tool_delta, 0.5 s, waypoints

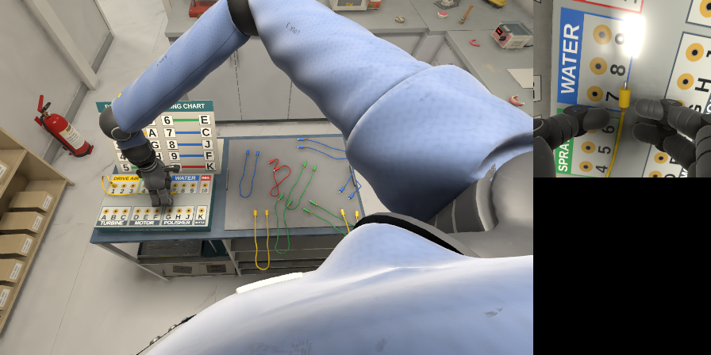R -365 826 439, 0 100 0, 12 0 -99, 25, tips 0 -24 158, 15 23 160, -15 23 160. Base. Head -25 58. Camera 898, 0 85 52, 100 0 0

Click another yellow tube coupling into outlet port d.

R499501509500500500499t500500500i500500500m500500500 B500500500 E501500
